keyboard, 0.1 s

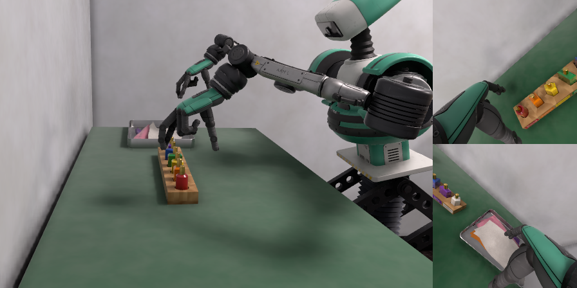R -66 200 1534, 1 100 0, -96 1 -29, 96, tips 15 -12 123, 24 105 124, 7 106 125, -10 40 66, -21 39 60. L -49 234 920, -3 100 -2, 99 3 11, 96, tips 15 12 123, 24 -104 125, 6 -106 125, -10 -40 66, -22 -39 59. Base. Camera 370, 1 24 97, 100 -5 0

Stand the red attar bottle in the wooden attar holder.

L> d9 r8 s4 l1
